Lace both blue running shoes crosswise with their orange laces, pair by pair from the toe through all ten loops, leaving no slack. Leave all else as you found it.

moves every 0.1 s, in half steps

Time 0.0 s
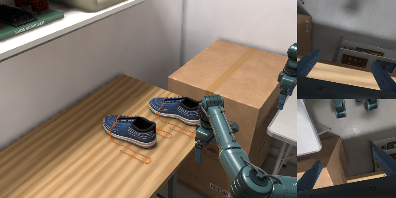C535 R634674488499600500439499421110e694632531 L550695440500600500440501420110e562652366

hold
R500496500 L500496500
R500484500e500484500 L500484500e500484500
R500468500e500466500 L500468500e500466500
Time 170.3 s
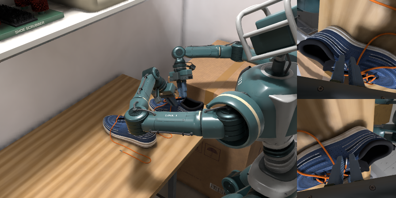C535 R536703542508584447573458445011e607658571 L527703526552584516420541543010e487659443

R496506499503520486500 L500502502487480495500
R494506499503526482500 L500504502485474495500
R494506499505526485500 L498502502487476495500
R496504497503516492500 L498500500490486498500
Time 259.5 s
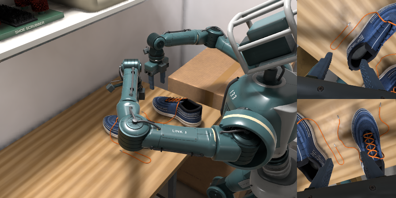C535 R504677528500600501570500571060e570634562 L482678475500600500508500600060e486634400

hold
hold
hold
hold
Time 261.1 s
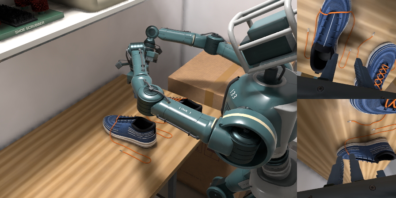C535 R483679556468584456579499439014e573645565 L486680515500600500548500588036e498635439

R458502551470570498500 L506502568500520500500
R474502532482544499500 L504502542500512500500
R492500511 L499500514
R498500500500502500500
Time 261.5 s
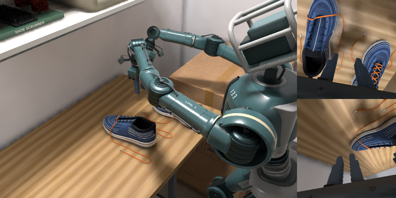C535 R478680561457579457560490421014e574647565 L487680523500600499555500584036e507635451

R500500498 L498500500502500500500
L500500500
hold
hold
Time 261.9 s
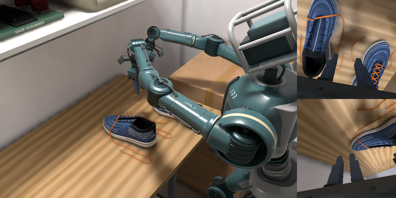C535 R478680561457579457560490421014e574647565 L486680523500600500555500584036e506635450

L504508468500500502474
L508518434e436504417
Re500492500 L508524412e432508396
L510524404e442508394
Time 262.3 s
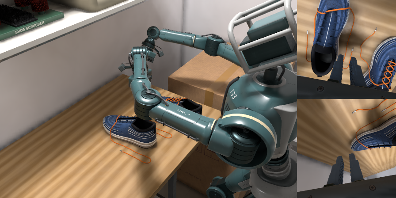C535 R478680561457579457561490421014e574647565 L488684509499600500555500584011e496636436

L512528405
L511532408
L510540427
L509552453
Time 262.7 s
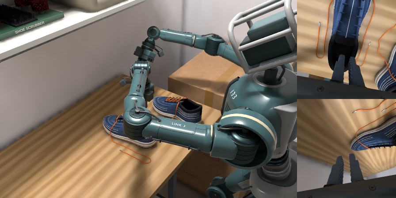C535 R478680561457579457560490421014e574646565 L490692491500600500555500584010e488640417

L506560477
R500500502 L504566491
L507560495
L514550492e499520494
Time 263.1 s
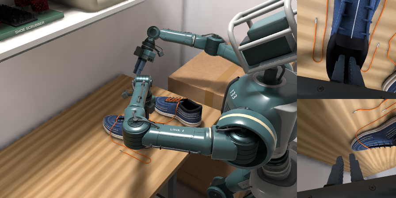C535 R478680561457579457560490421014e574646565 L492705489500600500555500584010e487647414

L518536489e498512487
L521522486e498504489
L523510484e498504487
L523502484e498504487
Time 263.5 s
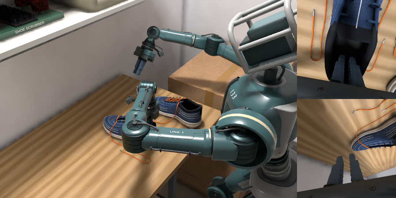C535 R478679561457579457560490421014e574646565 L496709486500600500555500584010e487649411

L525502484e498502487
L523500486e498502487
L523500486e498500487
L523500486e498500487
